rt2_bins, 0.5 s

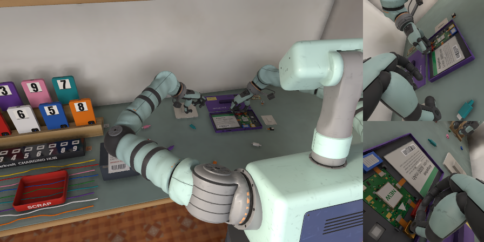R 632 -81 6, 0 0 -100, 8 100 0, 2, tips 14 28 88, 16 50 89, 5 37 63. L 608 125 73, 4 -17 -98, -25 95 -18, 19, tips 14 -17 90, 14 -62 91, 6 -37 62. Base. Camera -170 377 683, 75 -19 -63, -23 -97 1

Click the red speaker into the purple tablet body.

0 128 128 133 128 128 128 199 128 122 130 127 135 129 128 128 128 128 128 128 128 128 128 195 128 128 128 128 128 128 128 128 128 128 128 128
